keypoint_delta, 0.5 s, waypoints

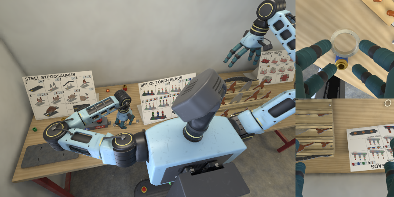R 453 390 614, 0 100 0, -98 0 -21, 112, tips 19 -66 131, 19 66 131, -19 66 131, -19 -66 131. L -95 779 509, 1 100 0, 64 0 76, 34, tips 19 25 131, 19 -24 131, -19 -19 130, -19 18 129. Base. Camera 922, 3 74 68, 100 -5 0

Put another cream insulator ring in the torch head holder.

R500500500500500500500500500 L302490525500499474497499527t500495499i500507498m500500500r500500500 B500500500
